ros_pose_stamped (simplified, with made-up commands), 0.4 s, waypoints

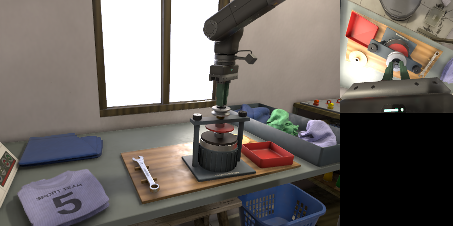R 566 110 249, 0 0 -100, -37 93 0, 17. Base. Camera -19 618 423, 85 -45 -28, -47 -88 2
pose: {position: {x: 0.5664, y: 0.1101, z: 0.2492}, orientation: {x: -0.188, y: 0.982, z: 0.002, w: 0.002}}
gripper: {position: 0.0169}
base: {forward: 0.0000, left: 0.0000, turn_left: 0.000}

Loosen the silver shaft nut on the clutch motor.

pose: {position: {x: 0.5662, y: 0.1101, z: 0.2495}, orientation: {x: -0.589, y: 0.808, z: 0.002, w: 0.000}}
gripper: {position: 0.0000}
base: {forward: -0.0001, left: -0.0001, turn_left: 0.000}
